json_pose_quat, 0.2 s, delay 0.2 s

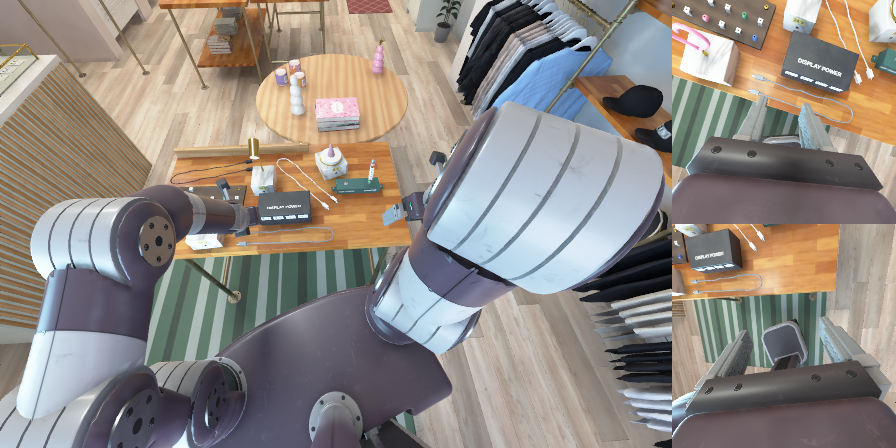R 235 -314 1153, 37 7 -93, -19 -97 -15, 94. L 470 51 1028, 51 -9 -86, -20 -98 -1, 45. Base. Camera 2 -28 1669, 47 -20 -86, -40 -92 0
{"right": {"position": [0.235, -0.314, 1.153], "rotation": [0.058, -0.975, 0.111, -0.184], "gripper": 0.094}, "left": {"position": [0.470, 0.051, 1.028], "rotation": [0.023, 0.958, -0.096, 0.268], "gripper": 0.045}, "base": [0.000, 0.000, 0.000]}

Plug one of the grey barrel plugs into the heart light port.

{"right": {"position": [0.236, -0.314, 1.152]}, "left": {"position": [0.484, 0.063, 1.002], "rotation": [-0.023, 0.952, 0.048, 0.300]}}
